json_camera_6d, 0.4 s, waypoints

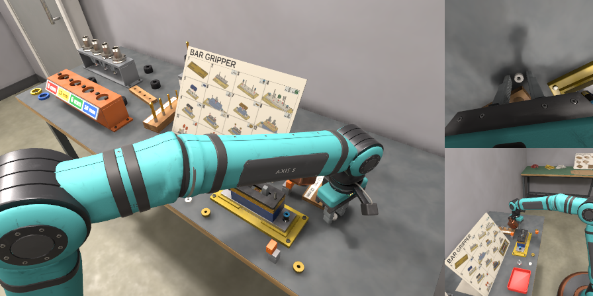R 282 167 743, 8 73 68, -85 41 -33, 32. Camera 666, -9 -73 -68
{"arm": {"position": [0.282, 0.167, 0.743], "rotation": [0.514, 0.553, -0.655, -0.853, 0.406, -0.327], "gripper": 0.032}}

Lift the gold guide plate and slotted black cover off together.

{"arm": {"position": [0.249, 0.097, 0.683], "rotation": [0.553, 0.535, -0.639, -0.829, 0.430, -0.358], "gripper": 0.032}}
